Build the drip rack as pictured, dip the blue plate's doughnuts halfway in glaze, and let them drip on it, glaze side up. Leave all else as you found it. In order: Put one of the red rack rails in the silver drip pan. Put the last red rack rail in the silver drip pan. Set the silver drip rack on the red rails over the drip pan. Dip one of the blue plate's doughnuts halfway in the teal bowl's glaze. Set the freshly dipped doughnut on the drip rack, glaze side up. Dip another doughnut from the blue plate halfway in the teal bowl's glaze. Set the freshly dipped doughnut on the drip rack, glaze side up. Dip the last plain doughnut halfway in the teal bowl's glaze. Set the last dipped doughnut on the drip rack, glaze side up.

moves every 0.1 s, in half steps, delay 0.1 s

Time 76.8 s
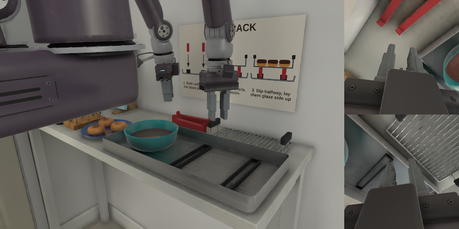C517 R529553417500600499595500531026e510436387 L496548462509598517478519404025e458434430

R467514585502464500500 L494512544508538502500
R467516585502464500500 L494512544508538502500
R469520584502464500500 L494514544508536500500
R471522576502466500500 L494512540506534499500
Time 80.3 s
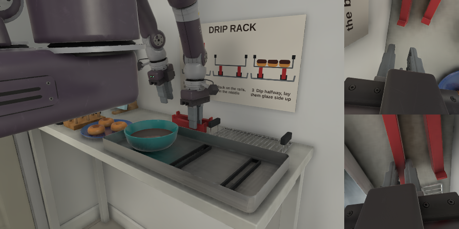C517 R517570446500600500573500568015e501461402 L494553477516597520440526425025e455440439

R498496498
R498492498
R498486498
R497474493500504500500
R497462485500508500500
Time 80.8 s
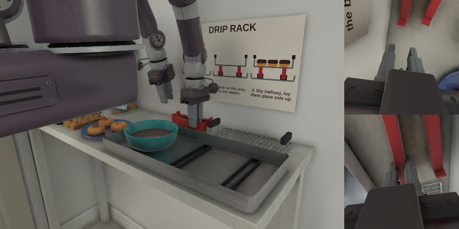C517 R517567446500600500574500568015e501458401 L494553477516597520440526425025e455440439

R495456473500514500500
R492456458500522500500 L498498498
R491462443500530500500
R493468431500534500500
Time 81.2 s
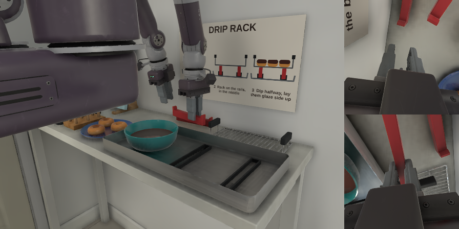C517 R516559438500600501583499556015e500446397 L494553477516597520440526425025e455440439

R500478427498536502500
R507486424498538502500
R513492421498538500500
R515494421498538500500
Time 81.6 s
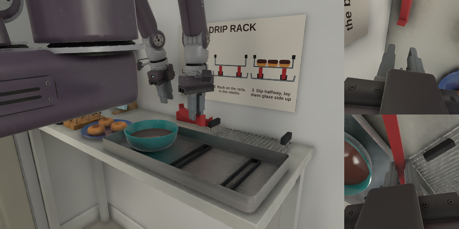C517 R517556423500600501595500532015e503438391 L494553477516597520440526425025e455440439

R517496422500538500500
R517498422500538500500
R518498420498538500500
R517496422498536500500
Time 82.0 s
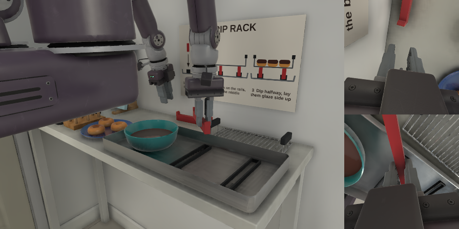C517 R521555407500600501600500505015e508433384 L494553477516597520440526425025e455440439

R517496422498536500500
R515496421498538500500
R517496424500538500500
R517498424500538500500
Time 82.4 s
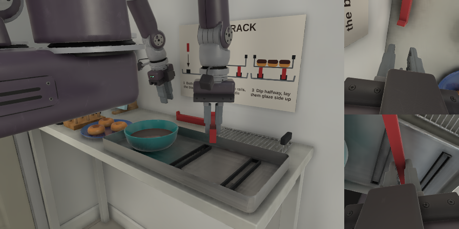C517 R525555391499600500598501478015e513430376 L494553477516597520440526425025e455440439

R517498424498538500500
R515498423498536500500
R515500423498536498500e540496463 Le498502500
R514506427500536498500e545502466 Le498502500
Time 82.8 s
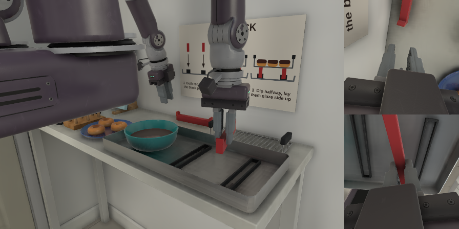C517 R529555375500600500588500453015e520429368 L494553477516597520440526425025e455440439

R513518435500534500500
R508528449500528500500
R505534466500520500500
R502534480500512500500
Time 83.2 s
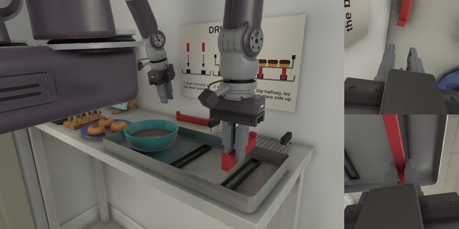C517 R531560364500600500577500436015e529433362 L494553476516597520440526425025e455440439

R500526490500506500500 L502500498
R499514496 L507502495
L516506489
R498500502 L523510484
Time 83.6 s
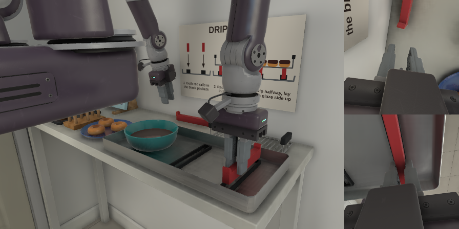C517 R531564363500600500575500434015e531437362 L496554476516597520440526425025e457441438

L530514481
L534516480
L539516479
L537516479
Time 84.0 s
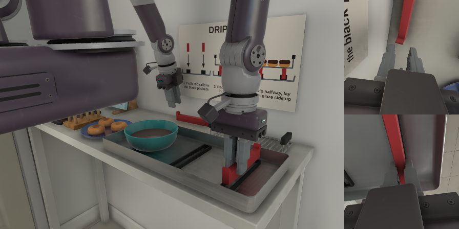C517 R531564363500600500575500434015e531437362 L503557472516597520440526425025e461446436

L534514480
L528512481
L519508485
L512502492
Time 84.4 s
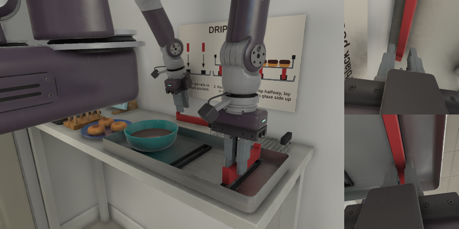C517 R531564363500600500575500434015e531437362 L510560468516597520440526425025e465450433

L503500496
hold
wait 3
L496498501
hold
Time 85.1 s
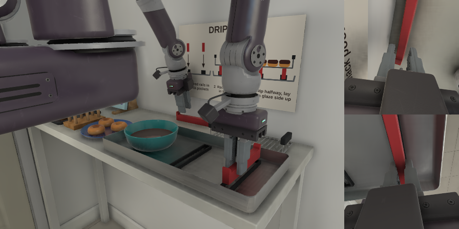C517 R531564363500600500575501434015e531437362 L511560468516597520440526425025e465450433

R496498501
hold
R498498500
L498500500
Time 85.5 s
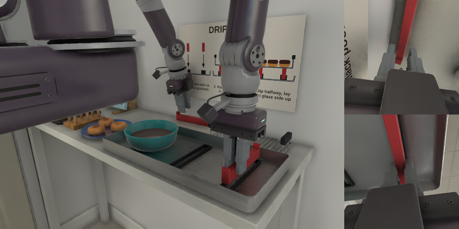C517 R531564363500600500575500434015e531437362 L510560468516597520440526425025e465450433

L500502500
R498500500 L500508500
R496504499 L502514502500500498500
R496508499498500498500 L502520502
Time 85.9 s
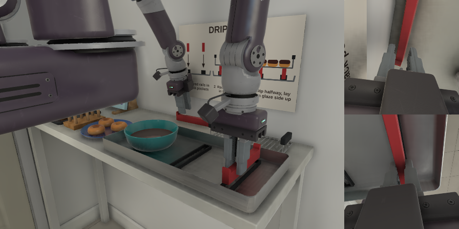C517 R531565363500600500575501434015e531438362 L511562468516597520440526425025e466452433

R496510501 L503524505
R496512501 L503524505
R498510500 L501522504
R498508498 L501518504
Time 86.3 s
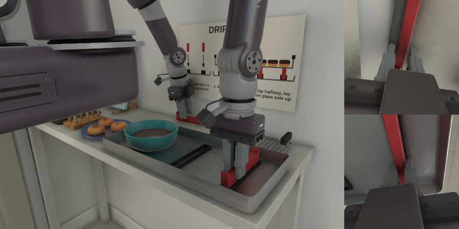C517 R531568363500600499575499434015e531441364 L512567469516597520440526425025e466457434

R498506498 L500512502
R498504500 L500506500
hold
hold
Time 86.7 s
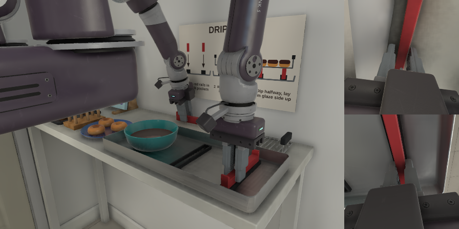C517 R531569363501600500575499434015e532442364 L512569470517596521440527425025e467459434

R498498500
hold
R498498500500500500523 L498498500500500500475
L498500502502500498500
L498500502505500497500
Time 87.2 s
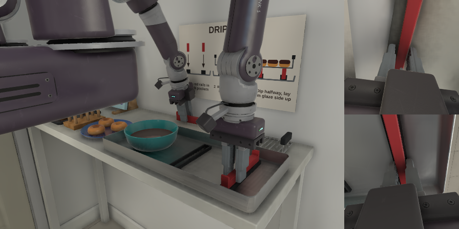C517 R531569363500600500575499434038e532442364 L512569470517596521440527425015e467459434

L498500500505500497500
hold
L498498498502500500500
hold
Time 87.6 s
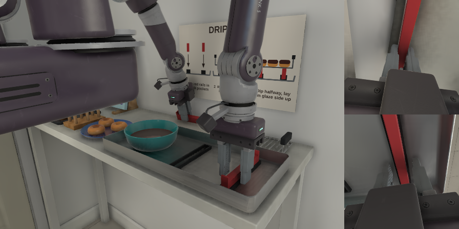C517 R531569363500600500575499434038e532442364 L512569470519595523440530426015e466459434

R498490500 L496492497502500500500
R498482500 L495486495
R505470505 L492472490500496500500
R514460513 L489462482498492500500
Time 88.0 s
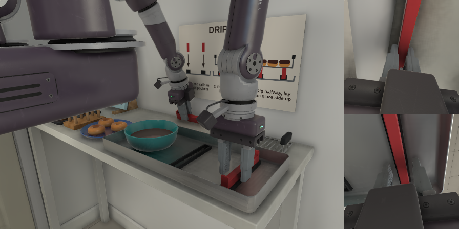C517 R531567363500600499575499434038e531439363 L512568469519595524440531426015e466456433

R522462521 L487464475498490500500
R530470524 L485470471496488499500
R533474529 L487472471496484499500
R542478537502500500500 L487468463494480499500
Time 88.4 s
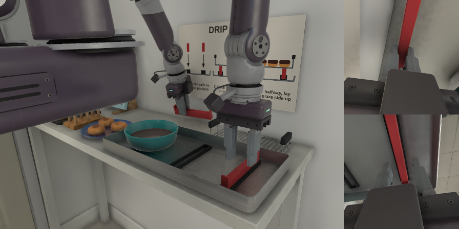C517 R536560367500600500575500434038e529432364 L510561464518595524447530421015e465449429

R561482553500500500500 L481464449492470500500
R576488562 L478460437492464500500
R583494567 L477460432492462500500
R582500569 L481466429490462500500
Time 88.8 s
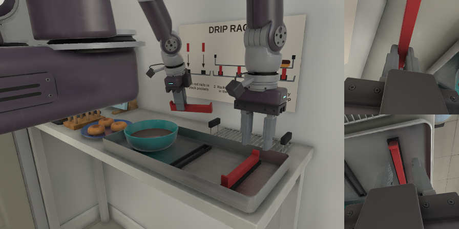C517 R550557379500600500575500434038e531434367 L506553454513596523466526410015e463440422

R582500569 L486474428490462500500
R577500564 L488484424490462500500
R570500558 L493492421490462500500
R552500547 L498500418490462500500
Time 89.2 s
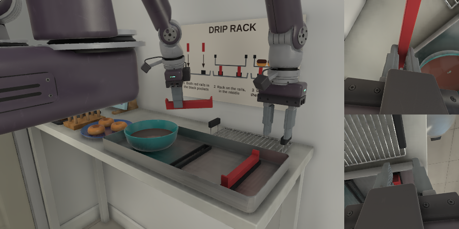C517 R567557393500600499575500434038e535443371 L504549439508598520492520402015e463435413

R535500531502500498500 L500504416490462500500
R517500516 L500504416490462500500
R505500505 L498502416490462498500
R500498502e498504500 L498502418490462498500e516496462
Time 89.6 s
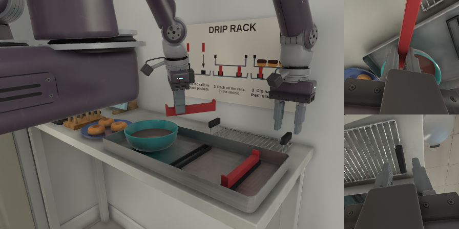C517 R574557398500600500575500434038e536447372 L504549422503599515519514403015e465435404

L498504416490462498500
L500504418488462500500
L500504416488462500500
L501510421490460498500
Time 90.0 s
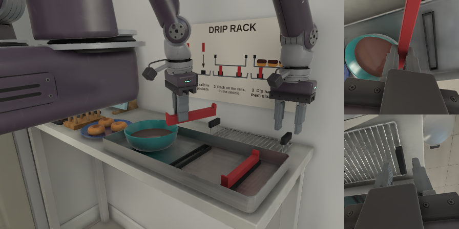C517 R574557398500600500575500434038e536448372 L505550405501600509545507411015e467434396

L498518424490462498500
L499528433490464498500
L499540445490466498500
L496546458492474498500
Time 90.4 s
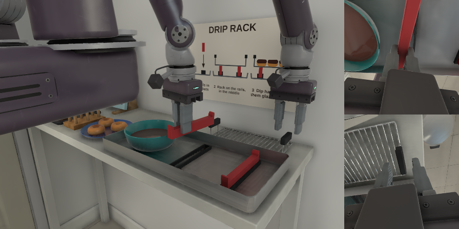C517 R574557398500600500575500434038e536448372 L505555390500600503567502425015e470439389

L495544473494482499500
L496534487496490499500
L497524495
L498512498
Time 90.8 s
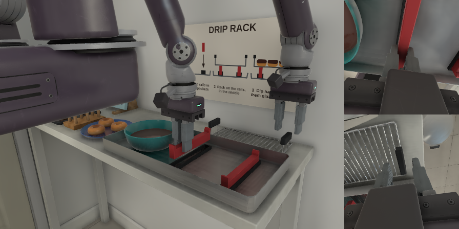C517 R574557399500600500575500434038e536448372 L504563385500600499575500434015e472445388

hold
hold
hold
L496500501
L494502499502500500500
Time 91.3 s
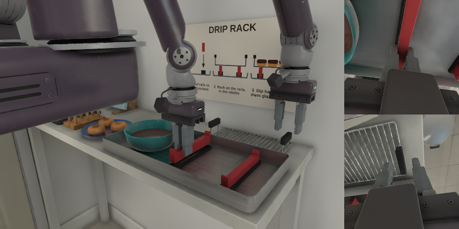C517 R574557398500600500575500434038e536448372 L505565385500600499575499434015e472446388

L494504499
L494506499
L494508499
L496510499
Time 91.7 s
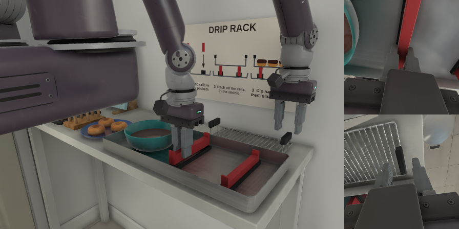C517 R574557398500600500575500434038e536448372 L504566385500600500575500434015e473447387

L498510500
L496510499
L496508501
L496504501
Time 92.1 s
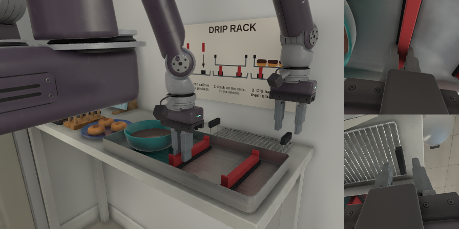C517 R574557398500600500575500434038e536448372 L504568385500600500575500434015e473449387

hold
hold
L496500501502500500523
hold
L498498500
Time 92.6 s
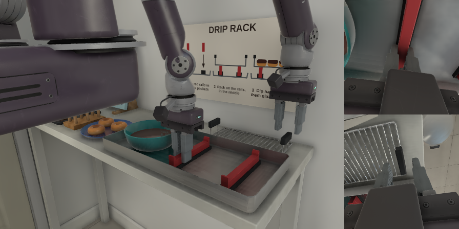C517 R574557398500600500575500434038e536448372 L504569385500600500575500434037e474449387

hold
L498496500
L498490500
L498482502
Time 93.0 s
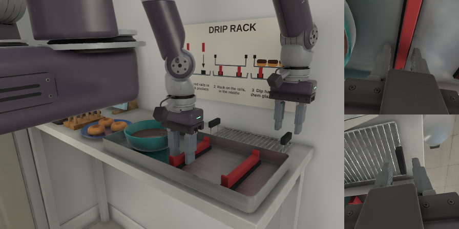C517 R574557399500600500575500434038e536448372 L504569385500600501575501434038e473449387

L502470509
L510458520
L523452541
L531456559
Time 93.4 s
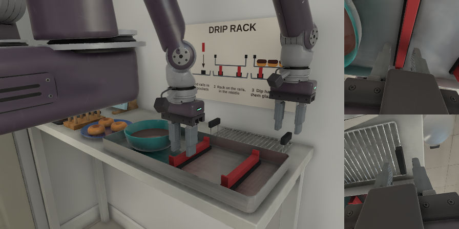C517 R574557398500600500575500434038e536448372 L506562388500600501575500434038e472443390

L542466577
L548480587
L551490593
L551496595
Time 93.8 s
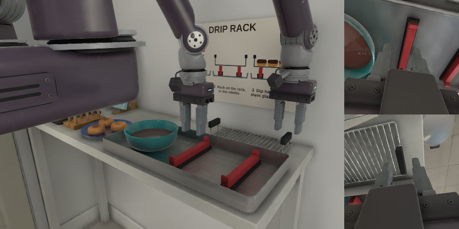C517 R574557399500600500575500434038e536448372 L515556404500600500575500434038e473445401

L551500595
L551502593500500498500
L548502587
L540502575
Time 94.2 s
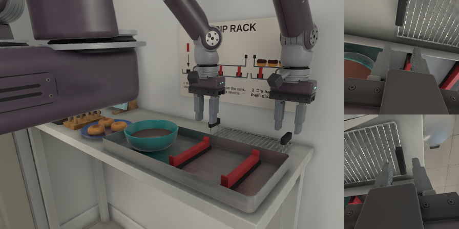C517 R574557399500600500575500434038e536447372 L526556424500600500575500434038e476454412

L529502552
L516500532
L506498513
hold
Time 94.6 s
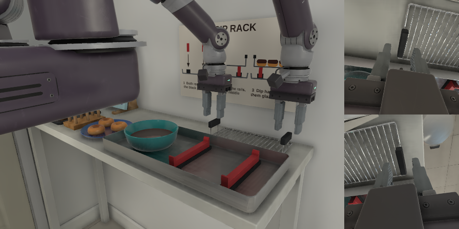C517 R574557399500600500575500434038e536447372 L532556434500600500575500434038e477461416

L498498500
hold
hold
hold
R496500499 L498502500
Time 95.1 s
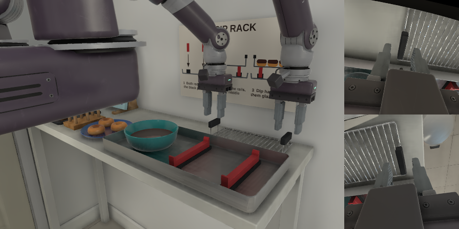C517 R574557399500600500575500434038e536447372 L532556434500600501575500434038e477461416

R496506499 L500508500
R496514499 L500516500
R496520501 L498520500498498500500
R496522501 L498522500
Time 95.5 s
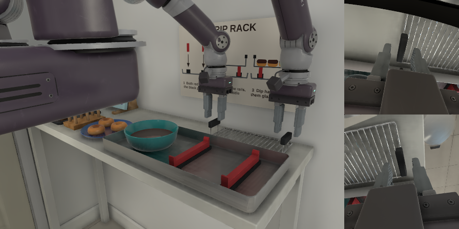C517 R574560399500600500575500434038e536450372 L532560434500600500575500434038e477464416

R496520499 L498522500
R498514500 L498514500
R498506500 L496508497
R498502500 L496502499
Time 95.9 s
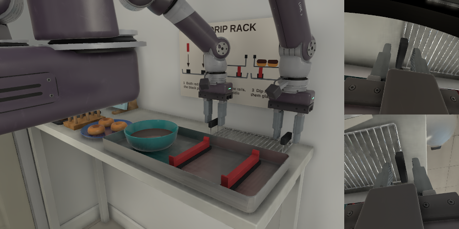C517 R574564399500600500575500434038e537453373 L533563434500600500575500434038e478467416

L496500499
hold
hold
R496498499500498500462 L498498500500500500462
hold
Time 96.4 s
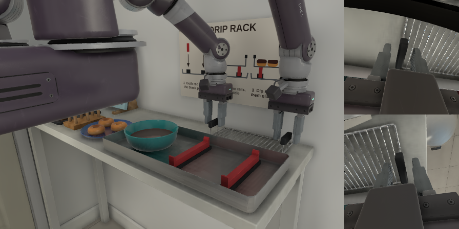C517 R574564399500600500575500434035e537453373 L532564434500600500575500434032e478467416

hold
hold
R498494500 L496494499
R498488500 L496488499
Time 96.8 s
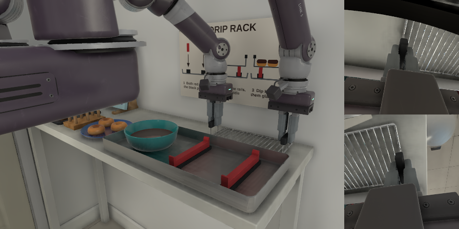C517 R573564399500600500575500434012e537453373 L532563434500600500575500434012e478467416

R498476500 L498476500
R496460499 L498462500
R494450497 L494450497
R491444494 L491444494500500500500
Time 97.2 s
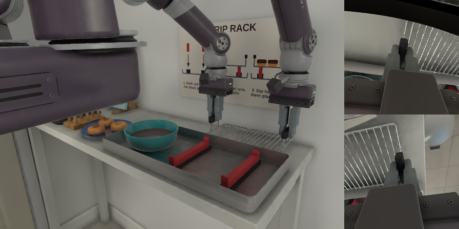C517 R573557398500600500575500434012e536447372 L532557434500600500575500434012e477461416

R483450484 L483450484
R472460468 L472460468
R457474451 L457474451
R443486436 L444486434
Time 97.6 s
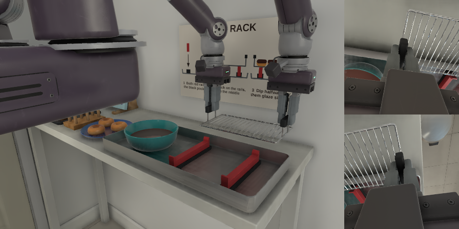C517 R568549392500600501575500434012e533437368 L527549428500600500575500434012e474449413

R435494426498500502500 L435494426
R431496423 L433496424
R431496423 L433496424
R431498423 L433498424
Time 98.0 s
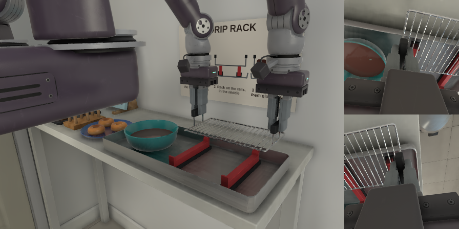C517 R555549377501600501575500434012e529428361 L514548412500600500575499434012e470438404

R438500429 L438500429
R446504441 L447506439
R460510455 L460510455
R474514475 L476514475
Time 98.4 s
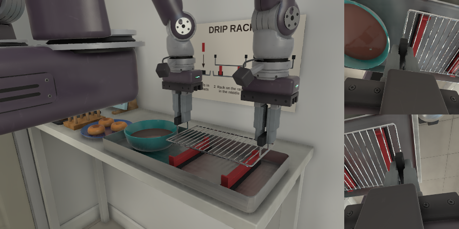C517 R545550364501600500575500434012e528426356 L503550400500600499575500434012e467434397

R488512489 L490514490
R493510497 L494512497
R496506499 L496506499502500498500
hold
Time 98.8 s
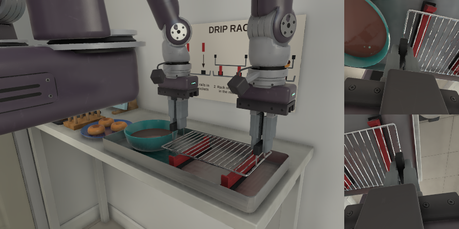C517 R544553363500600500575500434012e530428356 L502552398500600499575500434012e467435396

hold
R496496499 L498498500
hold
hold
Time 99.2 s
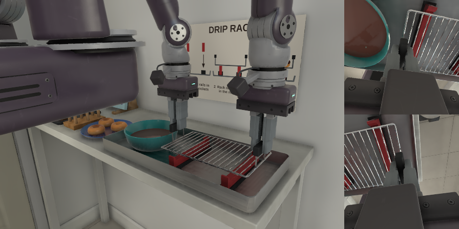C517 R544553363500600500575500434012e530428356 L502552398500600500575500434012e467435396

R498500500 L498500500
R498502500 L498502500
R498506500 L498508500
R496510499 L498512500
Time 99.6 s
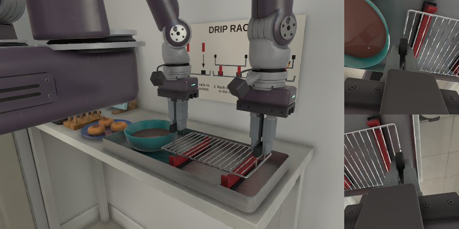C517 R544554363500600500575500434012e530429356 L502553398500600500575500434012e468436396

R496512501 L498512502
R498510502 L498510502
R498508500 L498508500
L498506500
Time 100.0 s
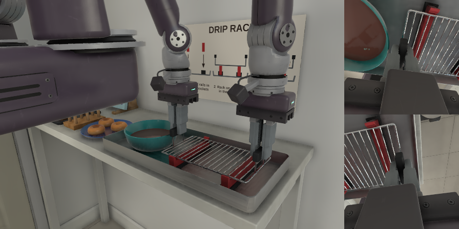C517 R544557363500600500575500434012e532431357 L502556398500600500575500434012e469438396

R496500499
hold
hold
hold
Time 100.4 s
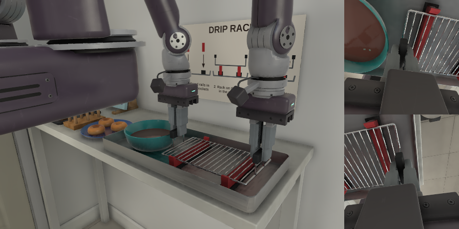C517 R544557363500600500575500434012e532431357 L502557398500600500575500434012e469438396

R498498500500500500528 L498498500500500500540
L498498500500500500540
L498498500500500500540
L498498500500500500519
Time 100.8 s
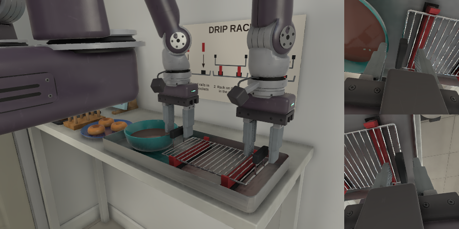C517 R544557363500600500575500434040e532431357 L502557398500600500575500434058e469439396

hold
hold
R496494499 L496496499
R496490499 L496488499
R498480500 L493476503500498500500
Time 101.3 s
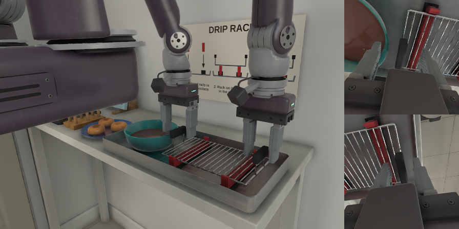C517 R543557363500600500575500434040e531431357 L502556398500600500575500434071e469438396

R498468500 L488464510500494500500
R498460500 L473460525500488500500
R498456502 L455464542500480500500
R496464501 L438476557500474500500
